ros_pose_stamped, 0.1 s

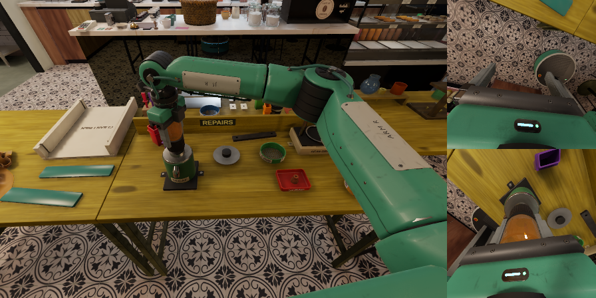R 613 62 184, -1 1 -100, 83 -56 -1, 57. L 379 571 274, 0 0 -100, 0 -100 0, 110. Base. Head -10 44. Camera 136 -11 577, 71 -13 -70, -17 -99 0
right_pose: {position: {x: 0.6127, y: 0.0621, z: 0.1843}, orientation: {x: -0.885, y: -0.466, z: 0.001, w: 0.005}}
right_gripper: {position: 0.0571}
left_pose: {position: {x: 0.3792, y: 0.5705, z: 0.2739}, orientation: {x: 1.000, y: 0.000, z: -0.001, w: 0.001}}
left_gripper: {position: 0.1100}
base: {forward: 0.0000, left: 0.0000, turn_left: 0.000}
head: {pan: -0.173, tilt: 0.768}

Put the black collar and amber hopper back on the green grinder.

right_pose: {position: {x: 0.6126, y: 0.0623, z: 0.1793}, orientation: {x: -0.885, y: -0.466, z: 0.001, w: 0.005}}
right_gripper: {position: 0.0509}
left_pose: {position: {x: 0.3792, y: 0.5702, z: 0.2741}, orientation: {x: 1.000, y: 0.000, z: -0.001, w: 0.001}}
base: {forward: -0.0002, left: -0.0001, turn_left: 0.000}
head: {pan: -0.171, tilt: 0.768}
